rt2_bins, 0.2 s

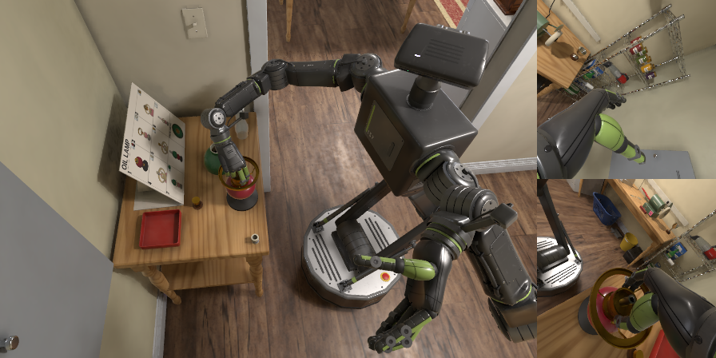R 498 -180 166, -1 -1 -100, -22 98 0, 51, tips 15 14 124, 24 80 125, 6 81 125, -10 40 60, -21 40 54. L 439 443 678, 99 -13 3, -13 -92 38, 96, tips 15 12 123, 21 -106 124, 4 -106 125, -13 -107 122, -28 -104 102. Base. Camera 611 519 1195, -17 -52 -84, -95 33 -2

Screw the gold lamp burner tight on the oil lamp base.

0 128 128 127 127 128 65 158 128 128 128 128 127 128 128 128 128 128 128 127 128 128 127 128 128 128 128 128 128 0 128 128 128 128 128 128 128 128 128 128 128 128 128 128 128 128 128 128
